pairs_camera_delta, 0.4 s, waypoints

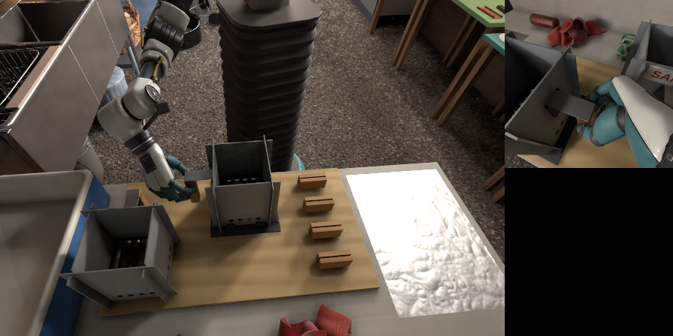R -157 40 701, 52 36 77, 17 84 -51, 25, tips 15 26 124, 21 65 126, 4 67 125, -12 60 122, -28 62 109. Base. Camera 710, 0 -63 -78

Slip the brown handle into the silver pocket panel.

position x=+0 y=+0 z=+1 rotation rx=+0.0 ry=-0.1 rz=+0.0 grip=+7 thumb thumb_x=+0 thumb_y=-4 thumb_z=+0 index index_x=+0 index_y=+5 index_z=+0 middle middle_x=+0 middle_y=+4 middle_z=+0 ring ring_x=+0 ring_y=+5 ring_z=+0 little little_x=+0 little_y=+5 little_z=+0 | base forward=+0 left=+0 turn_left=+0.0
